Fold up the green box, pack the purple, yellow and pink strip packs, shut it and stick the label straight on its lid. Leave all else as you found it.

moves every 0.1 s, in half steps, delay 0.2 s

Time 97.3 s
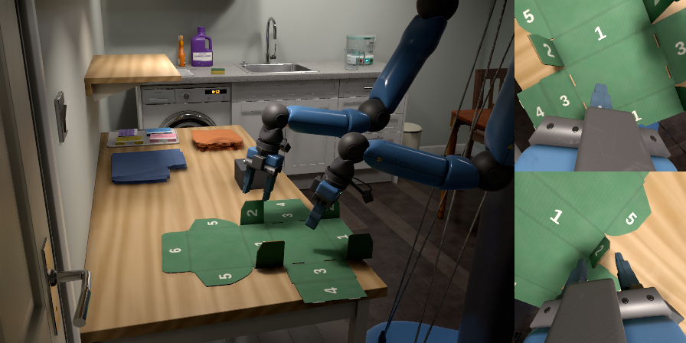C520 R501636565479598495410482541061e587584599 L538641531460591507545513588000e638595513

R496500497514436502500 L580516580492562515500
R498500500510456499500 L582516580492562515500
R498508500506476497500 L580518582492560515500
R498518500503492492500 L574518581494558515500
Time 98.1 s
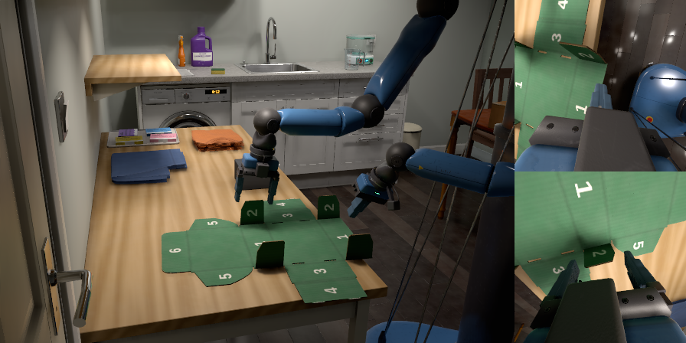C520 R500641565487599498403487481085e582580597 L570648566458585533590537522000e663595504

R500532502502500486500 L486508541
R500522500501500490500 L490506527
R502512500
L499500504
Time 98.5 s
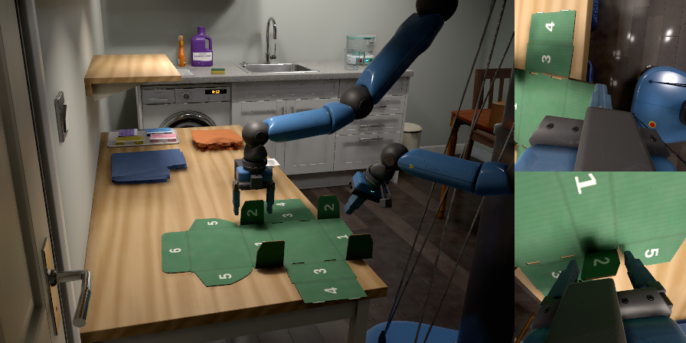C520 R499649565499600500402499481085e573574594 L569651576459584535591538517000e657596507

L502498500
hold
L500500500
hold
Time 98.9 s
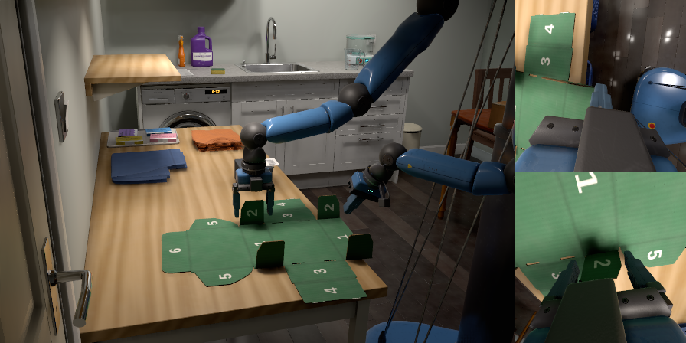C520 R500650565500600500402500481085e572572594 L569651577459584535591538518000e656596508

R502498500
hold
hold
R500498500
hold
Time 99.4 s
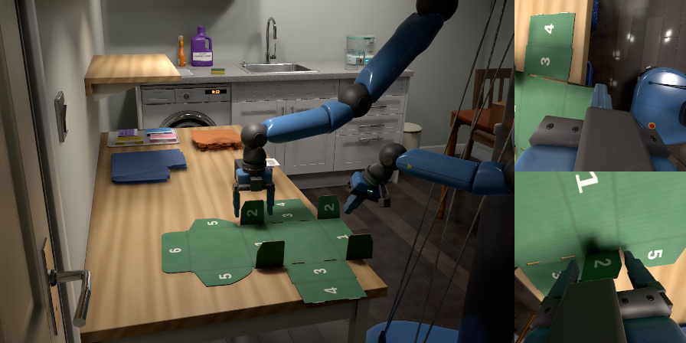C520 R500650565500600500402500481085e572572594 L569651577459584535591537518000e656596508

hold
R506500501 L490498499
R512500502 L482498496
R512500502 L486498496
R508500501 L494498499
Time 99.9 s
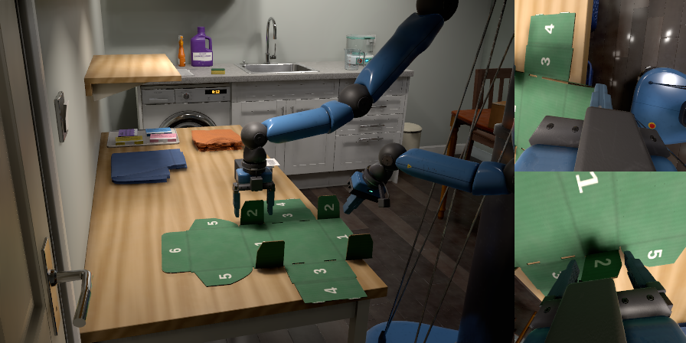C520 R500650565500600500402500481085e573573594 L568651577459584535591537517000e655596508

R506496501 L496496499500500502500
R508490501 L494490499499500506500
R512486502 L488482498497500508500
R516482504 L482476498496500512500
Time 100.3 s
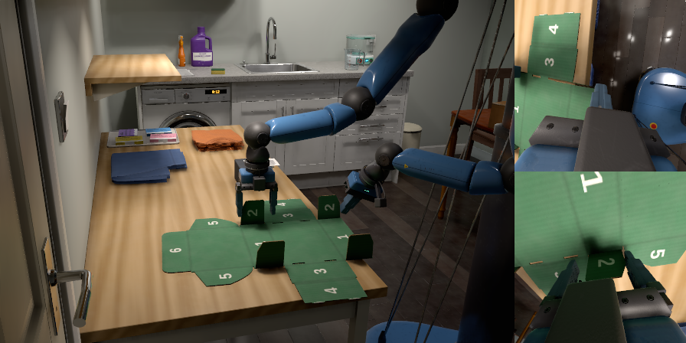C520 R502649565500600500402500481086e575575595 L566651577458584535591538517000e654596509

R524476505 L475470494498500516500
R531474506 L467468493498500518500
R539478507 L457470490497500520500
R543482508 L453474490497498522500
